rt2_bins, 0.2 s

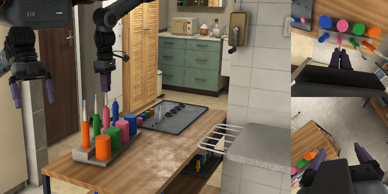R 507 -302 294, 44 -10 -89, -15 -99 3, 94. L 379 83 236, 0 0 -100, 39 -92 0, 10. Camera 1459 -793 619, -67 69 -29, 72 70 1

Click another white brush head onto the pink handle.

0 128 128 128 128 128 128 0 128 128 126 128 128 128 255
